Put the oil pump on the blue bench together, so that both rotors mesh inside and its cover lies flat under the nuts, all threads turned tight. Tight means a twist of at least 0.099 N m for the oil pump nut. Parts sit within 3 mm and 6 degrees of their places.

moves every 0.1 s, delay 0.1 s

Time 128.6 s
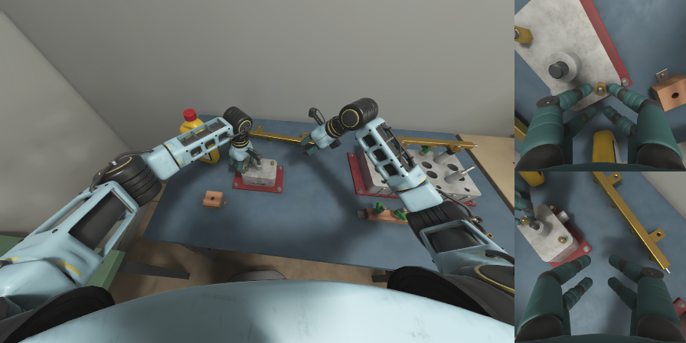C556 R544619358468589534573500569023t519480631i519519631m481519631r481481631e595594274 L483641351500600500438500422022t519519631i519480630m481486631r481514630e430579295 E497556

Lt500499500m500497500
Lm500498500r500502500
L499499498
Lr500501500
L499498498
hold
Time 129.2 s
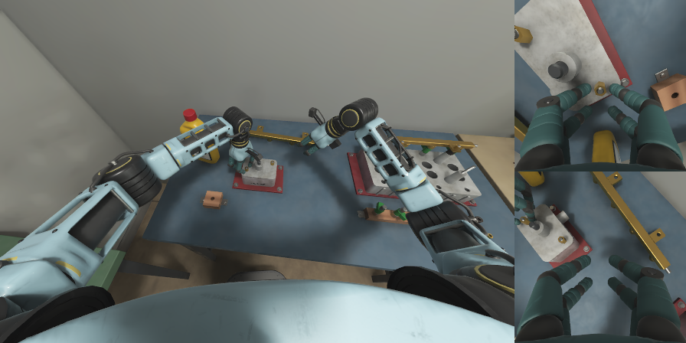C556 R544619358468589534573500569023t519480631i519519631m481519631r481481631e595594274 L483640350500600500438500422023t519519631i519480631m481481631r481519631e430579295 E497556

hold
hold
L499493499t500506500i500494500m500494500r500506500
L499488499t500514500i500487500m500486500r500514500
L499482499500498499500
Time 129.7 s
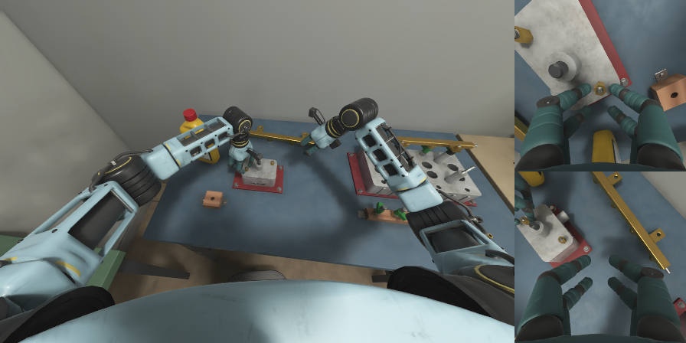C556 R544619358468589534573500569023t519480631i519519631m481519631r481481631e595594274 L483640350500600500438500422025t519521631i519479631m481480631r481521631e430579295 E497556

L499479499500495498500
L498477500498489497500
L498476500497484496500r500501500
L497476501497480495500
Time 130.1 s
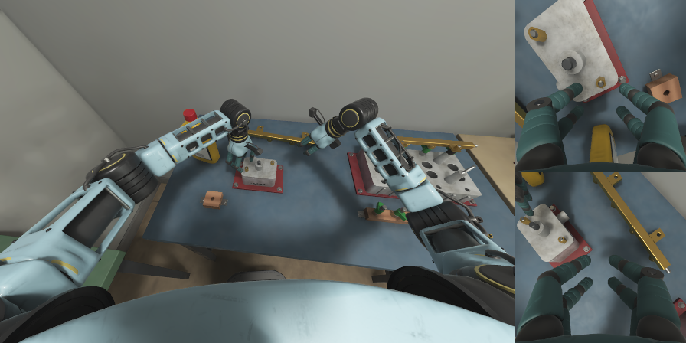C556 R544619358468589534573500569023t519480631i519519631m481519631r481481631e595594274 L483633351502600500442501419049t519533631i519468631m481467631r481533631e428577296 E497556

L496476500497478494500
L494478500497477493500
L492481499497477493500
L490484498498477492500
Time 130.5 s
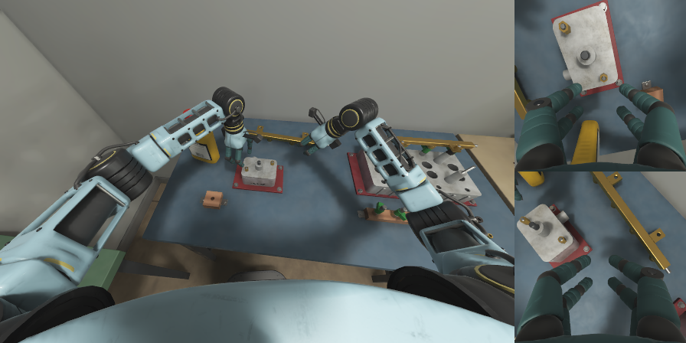C556 R544619358468589534573500569023t519480631i519519631m481519631r481481631e595594274 L483625351509600497464501407050t519533631i519467631m481467631r481533631e425576296 E497556

L488487497498476493500e484507493
L488489497499476492500
L488491497499476492500
L487493497500477492500
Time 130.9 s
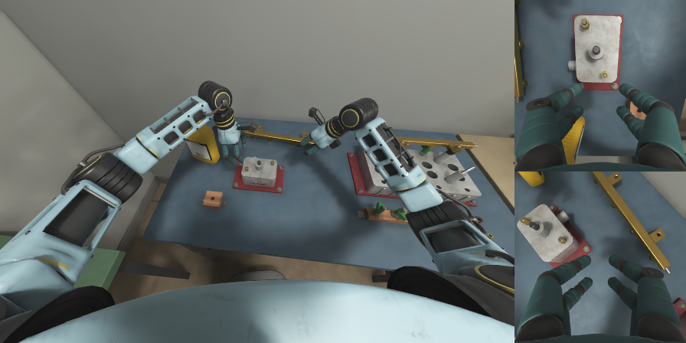C556 R544619358468589534573500569023t519480631i519519631m481519631r481481631e595594274 L480621351518598499491500400050t519533631i519467631m481467631r481533631e420577294 E497556

L486495496500477493500
L486497496501477493500
L486498496502477493500
L486499495502477493500
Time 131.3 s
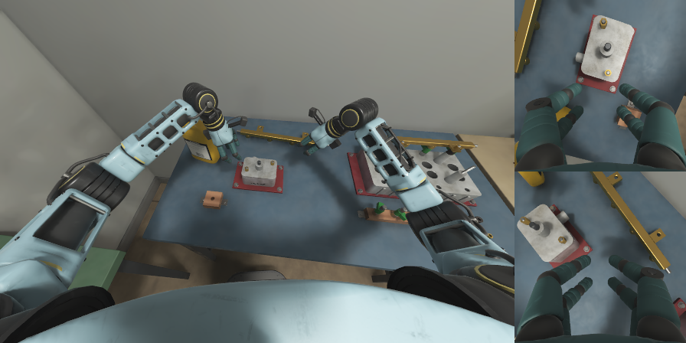C556 R544619358468589534573500569023t519480631i519519631m481519631r481481631e595594274 L476619350526596505519500402050t519533631i519467631m481467631r481533631e412580290 E497556

L486499495502477493500
L486499495503477493500
L486499495503477493500
L486500495504477494500e484511481
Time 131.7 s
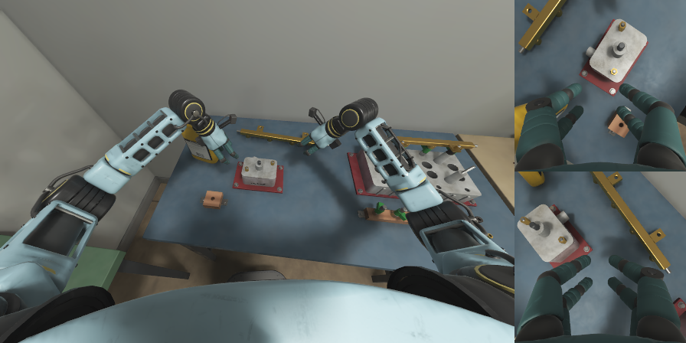C556 R544619358468589534573500569023t519480631i519519631m481519631r481481631e595594274 L471618350531594516545500411050t519533631i519467631m481467631r481533631e405583284 E497556

L486500494504477494500
L488501495504478495500
L489501495504480495500
L492502496504485497500
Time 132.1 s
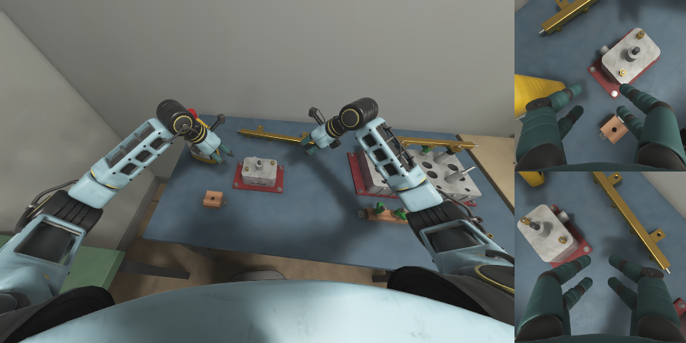C556 R544619358468589534573500569023t519480631i519519631m481519631r481481631e595594274 L466618349532590529568500426050t519533631i519467631m481467631r481533631e399587277 E497556

L494502497503490498500
hold
hold
L500500498500499500500
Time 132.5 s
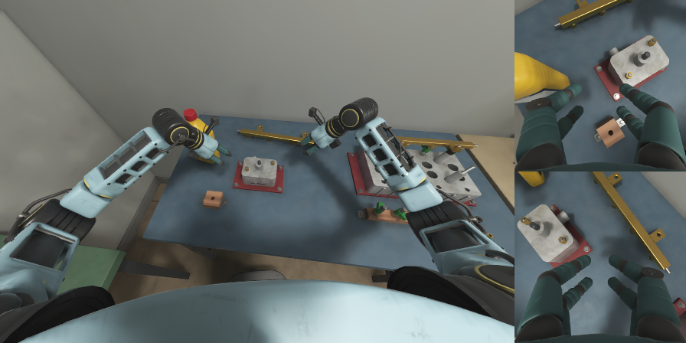C556 R544619358469589534573500569023t519480631i519519631m481519631r481481631e595594275 L464619348530588537578500437050t519533631i519467631m481467631r481533631e396588274 E497556

hold
L500500498
hold
hold
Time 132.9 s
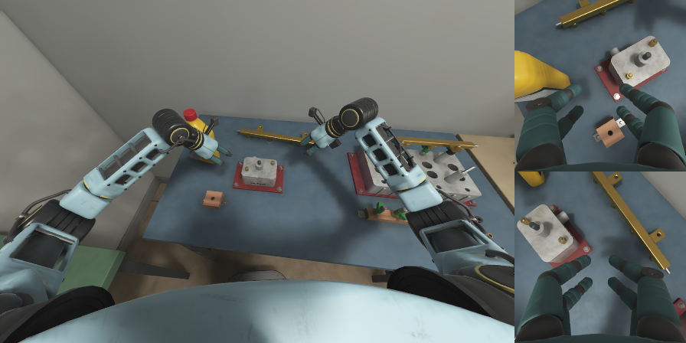C556 R544619358468589534573500569023t519480631i519519631m481519631r481481631e595594274 L464619348529588537578500438050t519533631i519467631m481467631r481533631e396588273 E497556

hold
hold
hold
hold
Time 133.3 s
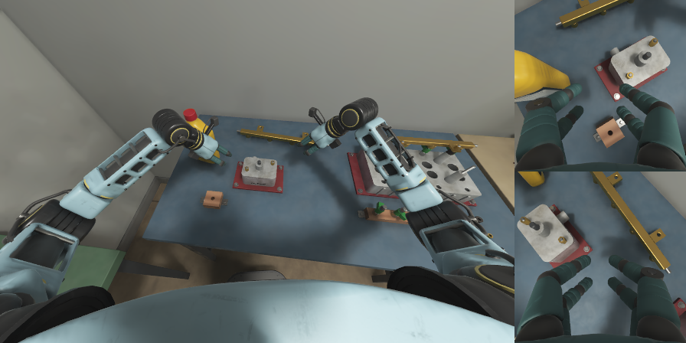C556 R544619358469589534573500569023t519480631i519519631m481519631r481481631e595594275 L464619348529588537578500438050t519533631i519467631m481467631r481533631e396588273 E497556

hold
hold
hold
hold
